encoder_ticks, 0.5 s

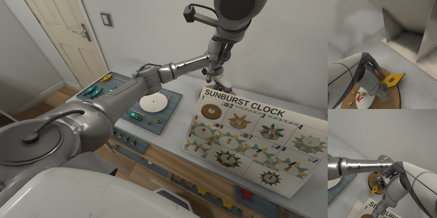R joints 107 37 -65 101 -104 97 -95, 532 53 1181, 0 0 -100, 100 0 0, 104, tips 9 -10 133, 25 112 135, 7 113 135, -11 113 131. L joints 70 22 -49 67 95 -82 -45, 685 -20 920, -12 6 -99, 15 99 4, 20, tips 16 -25 122, 17 -76 124, 7 -47 80, -11 -43 71. Torso joints 707. Base. Head 26 49. Camera 127 34 1402, 58 29 -76, 44 -90 0
3261,2467,1311,3198,863,3152,968,104,9,-10,133,25,112,135,7,113,135,-11,113,131,2849,2296,1487,2807,3130,1113,1540,20,16,-25,122,17,-76,124,7,-47,80,-11,-43,71,707,0,0,2048,2344,2607

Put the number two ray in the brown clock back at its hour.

3261,2466,1311,3198,863,3152,968,104,9,-10,133,25,112,135,7,113,135,-11,113,131,2910,2366,1551,2762,3181,1013,1502,16,16,-27,122,17,-74,124,7,-47,79,-11,-44,71,707,0,0,2048,2344,2607
